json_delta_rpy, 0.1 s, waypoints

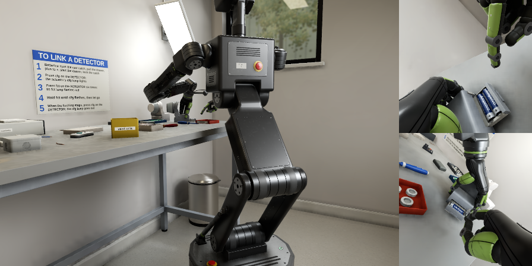R 532 -64 884, 8 28 -96, 26 92 29, 0, tips 33 78 95, 29 110 122, 6 40 64, -10 38 59, -22 37 55. L 542 104 884, 7 21 -97, -95 30 0, 75, tips 15 -2 124, 20 -92 125, 4 -92 125, -13 -92 122, -26 -92 108. Base. Camera -1177 633 988, 93 -34 -12, -34 -94 -1

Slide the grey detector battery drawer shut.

{"right": {"position": {"x": -6.9, "y": 12.1, "z": -11.7}, "rotation": {"roll": 0.2, "pitch": 0.1, "yaw": -0.2}, "thumb": {"thumb_x": 0.9, "thumb_y": 0.3, "thumb_z": -0.9}, "middle": {"middle_x": 0.0, "middle_y": 0.0, "middle_z": -0.1}, "ring": {"ring_x": -0.1, "ring_y": 0.3, "ring_z": 0.2}, "little": {"little_x": 0.5, "little_y": 0.1, "little_z": 0.1}}, "left": {"position": {"x": -0.6, "y": 0.6, "z": -6.2}, "rotation": {"roll": 0.0, "pitch": 0.2, "yaw": -0.1}, "grip": 0.64, "thumb": {"thumb_x": 2.3, "thumb_y": -46.2, "thumb_z": -8.1}, "index": {"index_x": 0.4, "index_y": 24.7, "index_z": -1.6}, "middle": {"middle_x": 0.3, "middle_y": 11.9, "middle_z": -1.0}, "ring": {"ring_x": 0.5, "ring_y": 6.3, "ring_z": 0.1}, "little": {"little_x": -2.7, "little_y": -0.1, "little_z": 0.5}}, "base": {"forward": -0.2, "left": 0.6, "turn_left": 0.0}}
